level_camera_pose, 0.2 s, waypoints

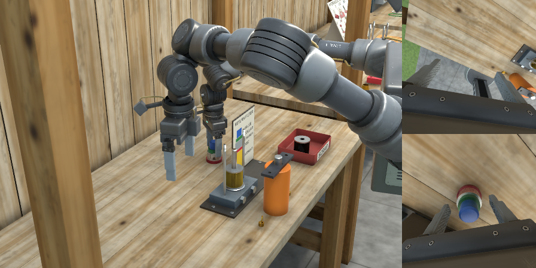R 29 856 1673, 0 100 0, -31 0 95, 79. L -57 575 1055, 0 100 0, 31 0 95, 110. Base. Camera 905, -1 43 90, 100 2 0
R507714668500600500469500595079 L486644514500600500531500595110 B500500500

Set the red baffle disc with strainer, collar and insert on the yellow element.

R507722668500600499468501595079 L486644513
